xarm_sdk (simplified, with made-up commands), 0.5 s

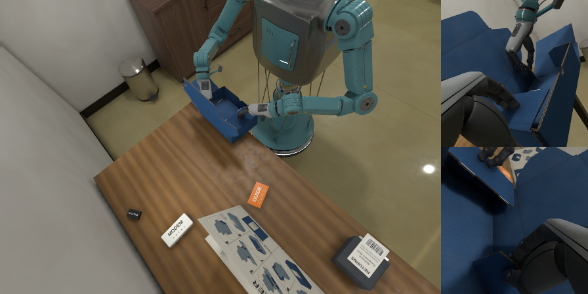R 502 -109 63, 26 0 -96, 55 82 15, 0, tips 14 39 122, 20 51 125, 3 50 124. L 405 99 78, 12 -34 -93, -65 68 -33, 83, tips 16 11 123, 21 -81 125, 4 -93 125. Base. Camera 821 547 960, -21 -43 -88, -74 66 -14
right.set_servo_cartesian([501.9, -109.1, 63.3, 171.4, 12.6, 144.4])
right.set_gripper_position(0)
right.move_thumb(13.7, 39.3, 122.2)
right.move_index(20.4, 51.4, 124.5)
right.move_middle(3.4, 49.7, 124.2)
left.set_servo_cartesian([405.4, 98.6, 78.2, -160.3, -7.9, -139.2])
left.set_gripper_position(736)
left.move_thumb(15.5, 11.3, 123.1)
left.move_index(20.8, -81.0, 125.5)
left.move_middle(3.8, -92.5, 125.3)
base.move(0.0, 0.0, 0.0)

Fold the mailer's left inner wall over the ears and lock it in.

right.set_servo_cartesian([499.2, -106.9, 55.8, 171.6, 12.3, 143.9])
right.move_thumb(19.5, 69.5, 107.1)
right.move_index(19.1, 28.3, 111.6)
right.move_middle(5.4, 39.6, 118.6)
left.set_servo_cartesian([432.6, 102.3, 74.5, -159.6, -2.6, -160.9])
left.set_gripper_position(215)
left.move_thumb(17.0, -34.0, 123.0)
left.move_index(20.4, -56.1, 120.4)
left.move_middle(4.3, -76.1, 123.8)
base.move(-0.1, 0.0, 0.0)
